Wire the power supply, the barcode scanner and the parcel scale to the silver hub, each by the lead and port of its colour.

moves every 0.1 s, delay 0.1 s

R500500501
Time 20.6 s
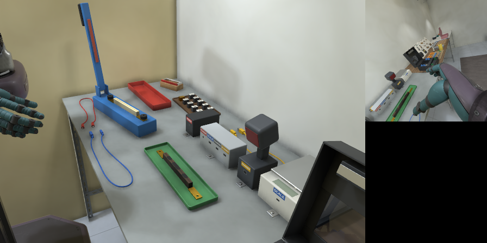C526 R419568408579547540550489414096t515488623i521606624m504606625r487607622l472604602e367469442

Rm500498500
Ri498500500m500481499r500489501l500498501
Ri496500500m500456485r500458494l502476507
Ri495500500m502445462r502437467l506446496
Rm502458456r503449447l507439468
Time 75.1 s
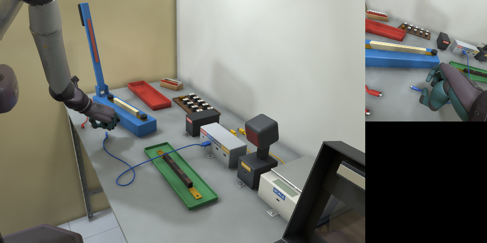C526 R431629500493595530597499523008t517530606i518564608m507543574r490540566l479539559e419503437

hold
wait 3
R499507506500498501500
R499515513499496501500
R500521518499494501500e517524510
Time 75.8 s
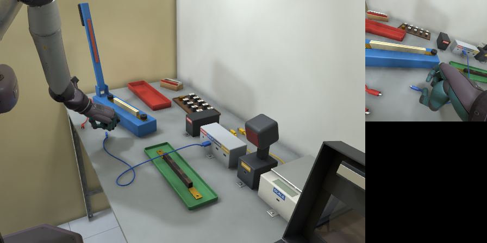C526 R431631501492595530597500525008t517530606i518564608m507543574r490540566l479539559e421505438

R500522519499494500500e517526511
R499520513500495500500e513524506
R498517507
R499511502
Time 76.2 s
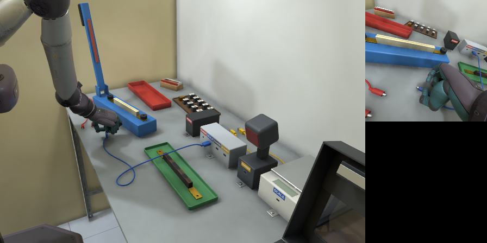C526 R431637506490595529595501530008t517530606i518564608m507543574r490540566l479539559e426513441

hold
R498502499
R496501498
R495501498
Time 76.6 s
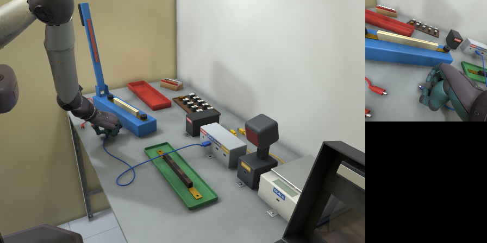C526 R431639507490595529595501531007t518531605i518564608m507543574r490540566l479539559e426514441

R494501498t499499502
R494502498
R495502498t499498503
R495503498
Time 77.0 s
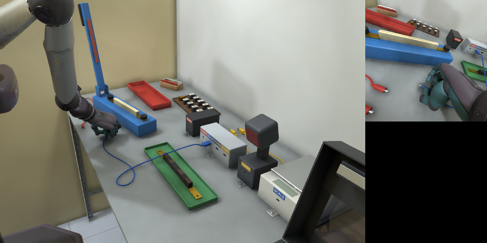C526 R430639506490595529595501531007t518532605i518564608m507543574r490540566l479539559e426514440

R496503499t499498503
R496503499
R496502499t500501499
R496502498
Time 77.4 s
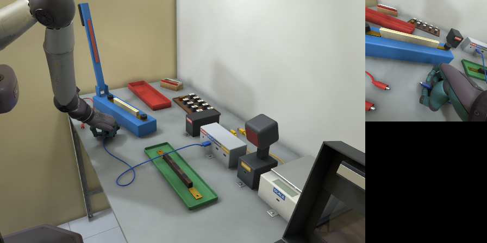C526 R428641506490595529595501531009t517530608i518564608m507543574r490540566l479539559e427516440

R496503499
R497503499
R497503499
hold
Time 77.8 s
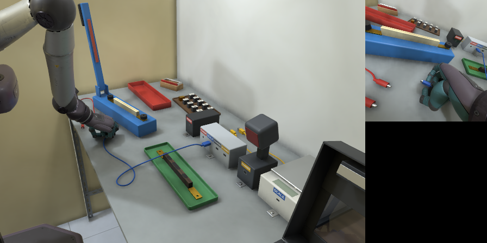C526 R427642505490595529595501531008t517531607i518564608m507543574r490540566l479539559e427518440

hold
hold
hold
hold
R499500500t500504500i500495500
